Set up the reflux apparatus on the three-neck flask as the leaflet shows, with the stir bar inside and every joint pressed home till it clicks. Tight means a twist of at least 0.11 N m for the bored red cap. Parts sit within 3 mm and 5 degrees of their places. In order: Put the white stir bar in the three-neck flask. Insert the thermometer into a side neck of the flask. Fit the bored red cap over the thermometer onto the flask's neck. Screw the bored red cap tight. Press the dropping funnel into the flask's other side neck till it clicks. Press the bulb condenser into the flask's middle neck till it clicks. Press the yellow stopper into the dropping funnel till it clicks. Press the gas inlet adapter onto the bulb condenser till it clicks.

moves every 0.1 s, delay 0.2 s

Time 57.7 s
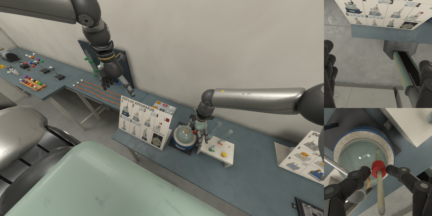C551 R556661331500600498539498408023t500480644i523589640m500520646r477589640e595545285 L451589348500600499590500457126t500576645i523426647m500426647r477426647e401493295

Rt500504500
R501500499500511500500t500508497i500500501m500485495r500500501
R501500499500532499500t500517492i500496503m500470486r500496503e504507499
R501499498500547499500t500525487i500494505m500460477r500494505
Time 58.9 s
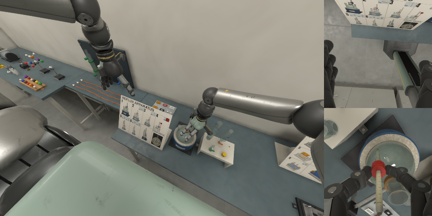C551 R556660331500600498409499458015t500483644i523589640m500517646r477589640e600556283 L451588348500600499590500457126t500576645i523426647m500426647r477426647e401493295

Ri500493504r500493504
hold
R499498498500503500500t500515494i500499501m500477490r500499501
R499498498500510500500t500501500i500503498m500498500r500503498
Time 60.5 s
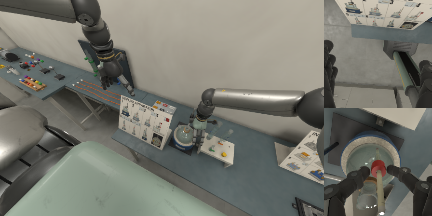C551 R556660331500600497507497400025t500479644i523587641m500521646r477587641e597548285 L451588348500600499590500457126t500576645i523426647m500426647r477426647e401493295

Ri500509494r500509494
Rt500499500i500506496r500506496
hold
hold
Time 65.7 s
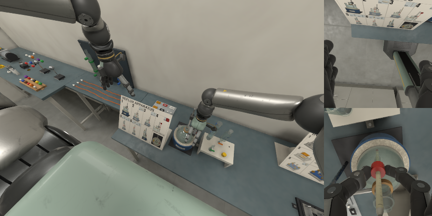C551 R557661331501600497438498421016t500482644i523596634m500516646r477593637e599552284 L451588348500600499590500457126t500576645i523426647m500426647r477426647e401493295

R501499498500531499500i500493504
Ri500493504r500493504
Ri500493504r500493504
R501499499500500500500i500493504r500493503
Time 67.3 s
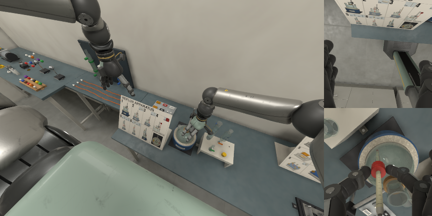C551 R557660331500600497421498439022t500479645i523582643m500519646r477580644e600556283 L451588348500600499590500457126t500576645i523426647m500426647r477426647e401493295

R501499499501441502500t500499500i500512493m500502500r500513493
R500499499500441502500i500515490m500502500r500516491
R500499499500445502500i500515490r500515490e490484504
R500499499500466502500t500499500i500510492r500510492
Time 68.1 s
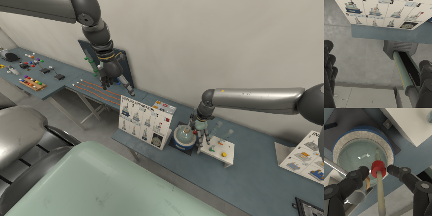C551 R557661331500600497539497408027t500477645i523601631m500522646r477597634e595545285 L451588348500600499590500457126t500576645i523426647m500426647r477426647e401493295

Rr500502498
Rt500501500
R500499499500502500500t500504500m500496500r500501499
hold
R501499498500502500500t500504500
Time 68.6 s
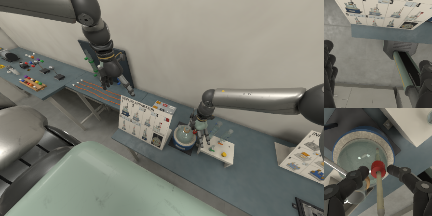C551 R557661331500600497539498408027t500477645i523602630m500522646r477601631e595545285 L451588348500600499590500457126t500576645i523426647m500426647r477426647e401493295

R501499498500505500500t500504500m500499500
R500500499500522499500t500504500m500501500
R500500499500542499500t500509497i500499501m500486495r500501499
R501500498500551499500t500518492i500496503m500471486r500498502
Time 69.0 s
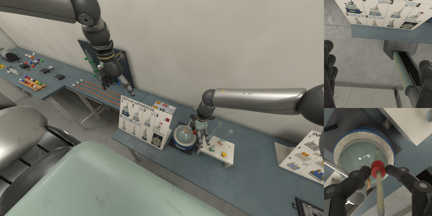C551 R557661331500600497536498407021t500480645i523602630m500519646r477600631e596545285 L451588348500600499590500457126t500576645i523426647m500426647r477426647e401493295

R502499498499554498500t500525487i500493506m500460477r500495504e505514499
R502499498499553498500i500493506m500463478r500493506
R502499498499553498500t500525487i500494505m500462478r500492506
R502499498499553498500i500493505r500493505
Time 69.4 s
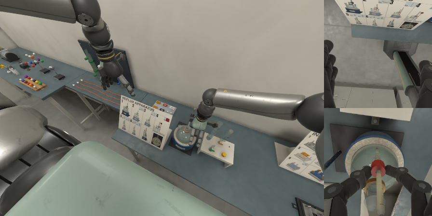C551 R556661331499600497464497407016t500483644i523598633m500517645r477599633e599552284 L451588348500600499590500457126t500576645i523426647m500426647r477426647e401493295

R502499497500550498500r500494504
R501498497500530499500i500496503r500495503
R501499497500510500500i500496502r500496503
Rr500496502
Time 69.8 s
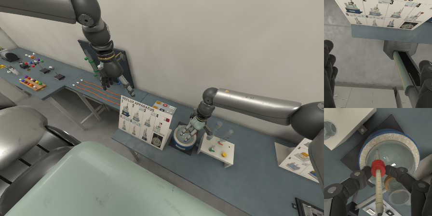C551 R557661331500600497408499460015t500483644i523591639m500516645r477590639e601559282 L451588348500600499590500457126t500576645i523426647m500426647r477426647e401493295

hold
R501499498500500500500i500496502r500499500
Ri500495503r500498501
Ri500494503r500496502
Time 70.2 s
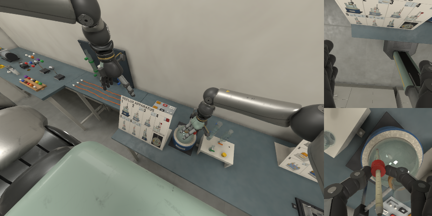C551 R557661331499600498405499469015t500483644i523586641m500516645r477585642e602560282 L451588348500600499590500457126t500576645i523426647m500426647r477426647e401493295

hold
Rt500521490i500498501m500467483
R501499497500504500500t500509497i500501499m500485495r500501500
R501498497500510499500t500499500i500503499m500499500r500503499e498499501
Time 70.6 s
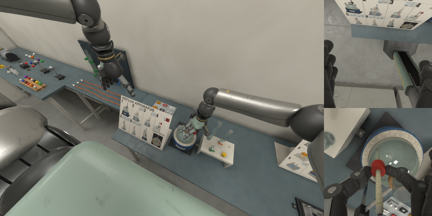C551 R557661332499600498405498470015t500483644i523581644m500516645r477582643e602560282 L451588348500600499590500457126t500576645i523426647m500426647r477426647e401493295

R500498497500509499500m500500499
R500499497500502500500m500500499r500501499e497495502
R500499497500480501500t500500499m500500499e495487504
R500499498500456501500t500499500m500501500
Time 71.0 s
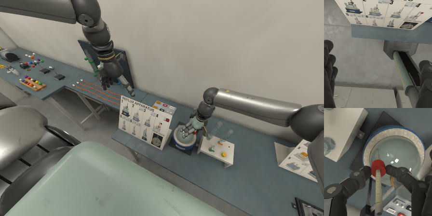C551 R557661331500600498402499480019t500481645i523583643m500518646r477584643e602560282 L451588348500600499590500457126t500576645i523426647m500426647r477426647e401493295

R500499499501445501500
R500499499501444502500t500498500m500501500
R500499498501443502500t500499499
R501499499501441502500
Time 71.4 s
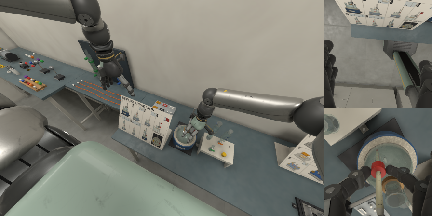C551 R557661331500600497425498434022t500480644i523583643m500520646r477584643e599553284 L451588348500600499590500457126t500576645i523426647m500426647r477426647e401493295

R501499499501441502500
R501499498501442502500i500502499r500502499
R500499498501459501500
R500499499500484500500t500499501i500504497r500504498
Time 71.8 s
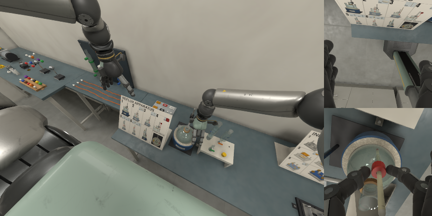C551 R557661331499600498503498400023t500479644i523583643m500520646r477584642e597547285 L451588348500600499590500457126t500576645i523426647m500426647r477426647e401493295

R501499498500496500500i500508494m500501500r500510493
Rt500498501i500513491m500501501r500512492
Ri500516488r500515489
R500499499500502500500t500502501m500497501
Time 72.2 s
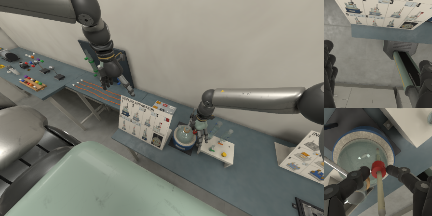C551 R557661331500600497540498408024t500479644i523587641m500520646r477588640e595544285 L451588348500600499590500457126t500576645i523426647m500426647r477426647e401493295

Rt500504500m500496500
R500500499500502500500t500504500m500495500
R500500498500502500500t500505500m500495500
R500499498500517500500t500502500m500496499
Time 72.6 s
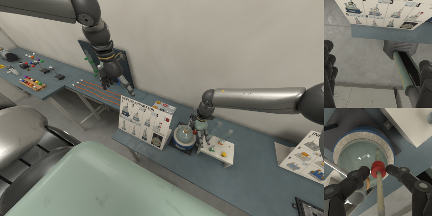C551 R557661331500600498538498408024t500478645i523600631m500520647r477601631e595544285 L451588348500600499590500457126t500576645i523426647m500426647r477426647e401493295

R500499499500538499500t500511496i500500499m500480492r500499501
R501500499500550498500t500521490i500497502m500467482r500496503
R501500499500552498500t500526486i500494505m500461476r500493506e506515499
R501499499500553498500t500525487i500494504r500493506
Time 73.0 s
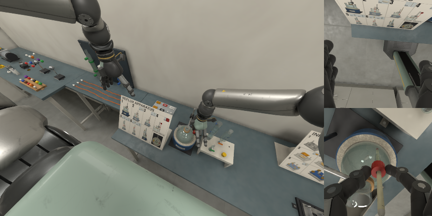C551 R557661331500600497510497401018t500481645i523600632m500518647r477601631e597547285 L451588348500600499590500457126t500576645i523426647m500426647r477426647e401493295

R500499499500554498500t500526487i500496503m500461477r500494505
R500499499500554499500i500497502r500494504
R501499499500552499500i500494503r500495503e503512498
R501499499500538499500i500496503
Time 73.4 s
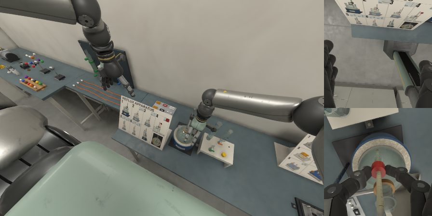C551 R557662331500600498443498418015t500483644i523592638m500516646r477595636e599555284 L451589348500600499590500457126t500576645i523426647m500426647r477426647e401494296

R500499499500516499500i500496503
Ri500495503r500503498
Ri500499500
Rt500523489i500502499m500464480
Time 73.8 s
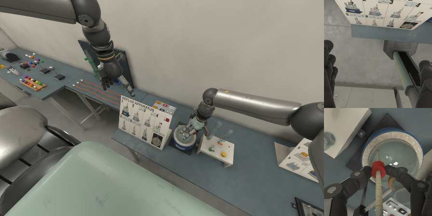C550 R557662331500600497405499469015t500483644i523588641m500516646r477585643e601558283 L451588348500600499590500457126t500576645i523426647m500426647r477426647e401494296

R500499499500504500500t500511496i500504498m500482493r500501499
R500499499500511500500t500499500i500501500m500499500r500499500
R500499499500511500500m500501500
R501499499500504499500r500502499
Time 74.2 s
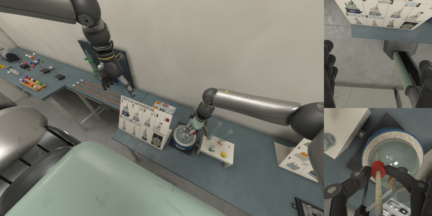C551 R557662331500600497404499472016t500483644i523588641m500517646r477585642e601559283 L451589348500600499590500457126t500576645i523426647m500426647r477426647e401494296

R501499499501483500500t500500499
R500499499501458501500t500498500i500503498m500501500r500503498
R500500498500446502500t500497500m500503500r500506496
R500500498500442502500t500497500e492482506
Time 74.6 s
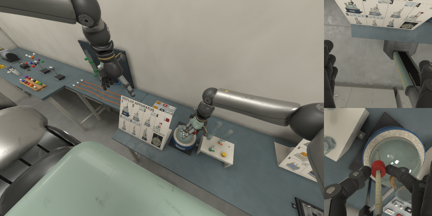C551 R557661331500600498405500470020t500481644i523587642m500519647r477582644e601559283 L451589348500600499590500457126t500576645i523426647m500426647r477426647e401494295

R501499498501442502500t500498500r500503498
R500498499501441502500i500505496r500509494
R500499498500441502500r500511492
R500499498500443502500t500499501i500510492
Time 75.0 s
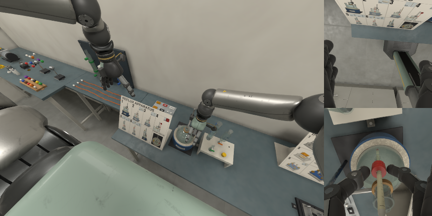C551 R557662331500600498459498409025t500478644i523589640m500521647r477587641e598551284 L451589348500600499590500457126t500576645i523426647m500426647r477426647e401494295

R501499499501459501500i500509493r500508494
R501499499501483500500i500509493r500506495
Rr500505496
Ri500506496
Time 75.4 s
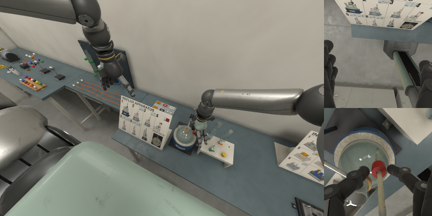C551 R557661332500600497536498407027t500477645i523592638m500522647r477598634e595545285 L451589348500600499590500457126t500576645i523426647m500426647r477426647e401494295

Rt500501500i500508493m500499500
R501499498500501500500t500505500m500496500
R501499498500502500500t500506500m500495500
R500499499500502500500m500495500
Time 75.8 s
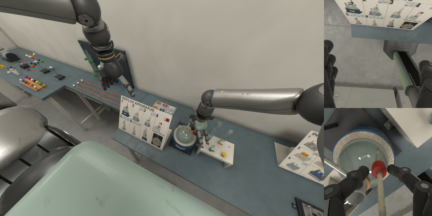C551 R557661331500600498539498408027t500477645i523597634m500522647r477602630e595545286 L451589348500600499590500457126t500576645i523426647m500426647r477426647e401494295

R500500499500502500500t500504500m500498500
R500500499500517500500t500507497i500499501m500488495r500499501
R500499499500538499500t500517492i500494505m500472487r500497503
R501499499500550499500t500525486m500460476r500493505e507512498
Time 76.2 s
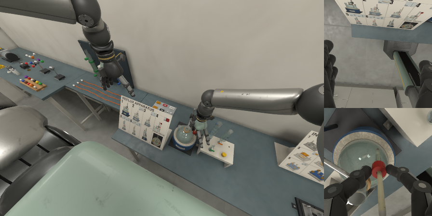C551 R557662332500600497537497407020t500482645i523603629m500519647r477602629e595546286 L451589348500600499590500457126t500576645i523426647m500426647r477426647e401494295

R501499499500553499500t500525487i500494505r500492506
R500499499500554498500t500525487i500494505m500460476r500494505
R500499498500553498500i500494505r500493505
R500498498500553498500i500493505r500493504
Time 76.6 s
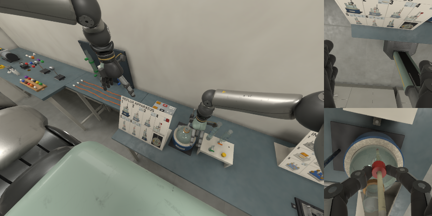C551 R557662331500600497470497405015t500484644i523597633m500517646r477596634e598552284 L451589348500600499590500457126t500576645i523426647m500426647r477426647e401494296

R500498499500553499500i500493504m500461477r500493504
R500499499500537499500i500496503r500493504
R499499499500516499500i500495503r500493504
R499498499i500494503r500493504
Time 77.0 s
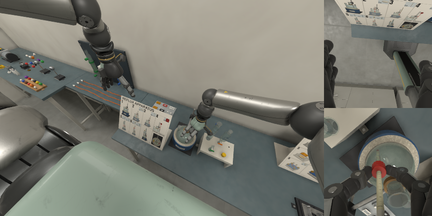C551 R557662331500600498410499456015t500484644i523590639m500517646r477588640e601559283 L451589348500600499590500457126t500576645i523426647m500426647r477426647e401494296

Ri500498501r500494503
Rt500523489i500499501m500464480
R499498499501504500500t500511496i500501499m500482493r500499500
R499498499501511500500t500499500i500501500m500499500r500503499
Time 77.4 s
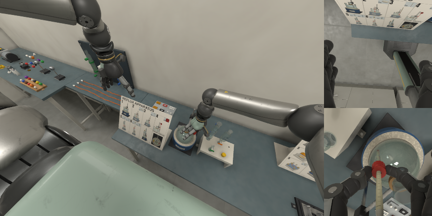C551 R557662331500600497405500469015t500484644i523584643m500517646r477581644e600560283 L451589348500600499590500457126t500576645i523426647m500426647r477426647e400494296

R500499499500511500500m500501500e498500502
R500499499500504500500r500503499
R500499499500483500500t500500499i500499500m500501499
R500499499500458501500t500499499i500500499m500501499
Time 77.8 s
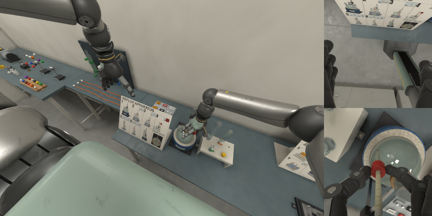C550 R556662332500600498402500481019t500481645i523587641m500518647r477582643e601560283 L451589348500600499590500457126t500576645i523426647m500426647r477426647e401494296

R500499498500445502500t500498499i500500499m500503500
R500499498500441502500i500501500
R501499498500442502500e492483505
R501499498501442502500t500498500i500506497m500501500r500507495
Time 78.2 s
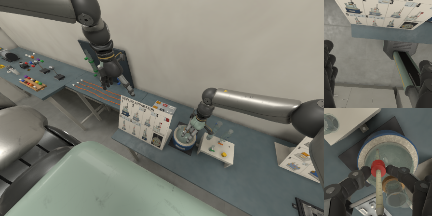C551 R556661332500600497418499443021t500481644i523585642m500520646r477583643e600556283 L451588348500600499590500457126t500576645i523426647m500426647r477426647e401493295

R500499498501442502500t500498501i500510493r500511493
R500500498500441502500t500498501r500515489e487482505
R501499499500460502500r500512491
R501499499500483501500r500510493
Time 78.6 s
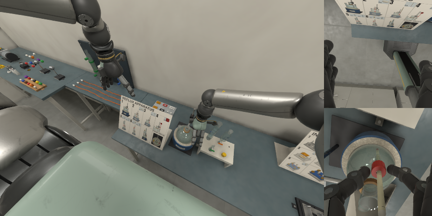C551 R556662331500600497504497400025t500479644i523590640m500522646r477588640e597549285 L451588348500600499590500457126t500576645i523426647m500426647r477426647e401494295

R500499498t500499500i500504497r500505496
Ri500504497r500504497
Rt500500501i500506495
R501499499500501500500t500504500m500497500
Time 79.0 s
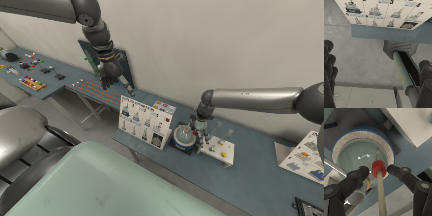C551 R557661331500600497540497408027t500477645i523597634m500522646r477601630e594545286 L451588348500600499590500457126t500576645i523426647m500426647r477426647e401493295

R500499499500502500500m500496500
R500499498500502500500t500505500i500502498
R500499498501502500500t500505500m500496500
R501499499500517499500t500504499m500494498r500499501
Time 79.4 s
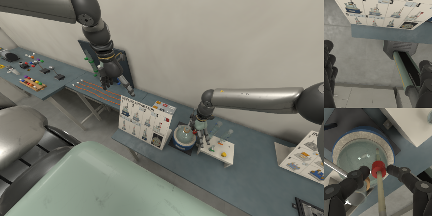C551 R556661331500600497538497408024t500479645i523602630m500520646r477603629e594545286 L451588348500600499590500457126t500576645i523426647m500426647r477426647e401493295

R501500499500538498500t500513494i500498501m500479491r500495504
R501500499500550498500t500522489i500496503m500466481r500494505
R500499499500552498500t500525487i500494505m500462478r500494505
R500499499499554498500i500494504m500462478r500494505
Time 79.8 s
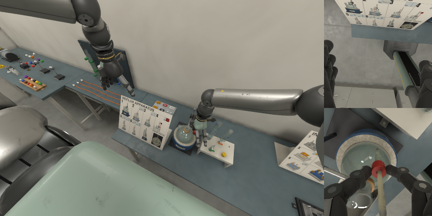C551 R557661331500600497509497400018t500482645i523600631m500518646r477602630e596547285 L451588348500600499590500457126t500576645i523426647m500426647r477426647e401493295

R500499498500554498500i500496503r500494505
R500499498500553498500i500497502r500493505e503514499
R500499499500552498500i500495503m500463479r500493505
R500499499500536499500i500497502
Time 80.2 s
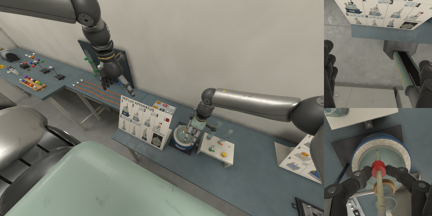C551 R556662331500600497434498425015t500484644i523592638m500517645r477595636e599555284 L451588348500600499590500457126t500576645i523426647m500426647r477426647e401493295

R500498499500515500500i500497502r500495503
Ri500496502r500497502
Ri500497501
Rt500522489i500499501m500466482r500498501
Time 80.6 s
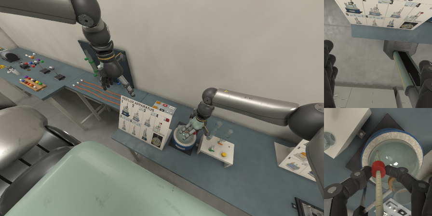C551 R556662331500600496405499469015t500483644i523588640m500517645r477588641e600559283 L451589348500600499590500457126t500576645i523426647m500426647r477426647e401494295

R500498499500505500500t500510496i500502499m500483494r500499500
R500498499500512499500t500499500i500502499m500499500r500501500
R500499499500510499500m500501500
R500499499i500504498
